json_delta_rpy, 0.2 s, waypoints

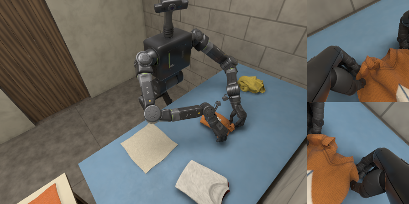R 515 -60 819, -7 8 -99, 99 14 -6, 12, tips 16 32 124, 21 59 125, 4 59 125, -13 56 122, -28 57 110. L 522 75 824, -1 -31 -95, -100 5 0, 8, tips 15 -33 125, 21 -53 126, 4 -59 125, -12 -56 122, -28 -59 109. Base. Camera 790 -679 1712, -61 39 -69, 61 79 -9

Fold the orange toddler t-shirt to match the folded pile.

{"right": {"position": {"x": -0.2, "y": -0.1, "z": -0.3}, "grip": 0.03, "thumb": {"thumb_x": -0.6, "thumb_y": 5.0, "thumb_z": 0.0}, "index": {"index_x": 0.0, "index_y": -5.0, "index_z": 0.0}, "middle": {"middle_x": 0.0, "middle_y": -5.0, "middle_z": 0.0}, "ring": {"ring_x": 0.0, "ring_y": -6.0, "ring_z": 0.0}, "little": {"little_x": 0.0, "little_y": -6.0, "little_z": -0.5}}, "left": {"position": {"x": -0.3, "y": -0.3, "z": -0.2}, "grip": 0.00, "thumb": {"thumb_x": 0.0, "thumb_y": -5.5, "thumb_z": 0.0}, "index": {"index_x": 0.0, "index_y": 5.5, "index_z": -1.1}, "middle": {"middle_x": 0.0, "middle_y": 5.0, "middle_z": 0.0}, "ring": {"ring_x": 0.0, "ring_y": 5.0, "ring_z": 0.0}, "little": {"little_x": 0.0, "little_y": 4.5, "little_z": 0.0}}}
